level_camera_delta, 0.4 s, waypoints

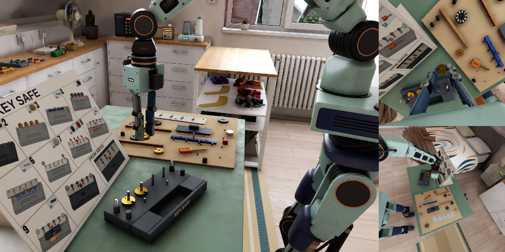R -106 360 789, 0 100 1, 57 0 82, 28. Base. Camera 476, 2 40 92, 100 -5 0

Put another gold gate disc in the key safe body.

R525500461499571500491
